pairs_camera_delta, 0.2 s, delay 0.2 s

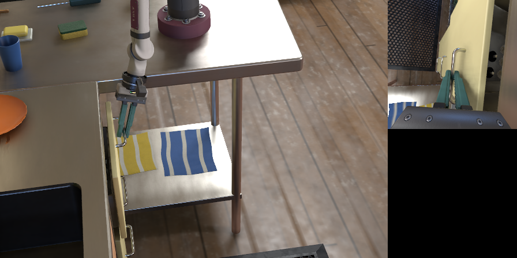R -199 11 1811, -23 92 31, -94 -13 -30, 9. Camera 1245, -3 -79 -62

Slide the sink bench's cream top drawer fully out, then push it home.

position x=-19 y=+2 z=-2 rotation rx=-0.1 ry=-0.1 rz=+0.3 grip=-9
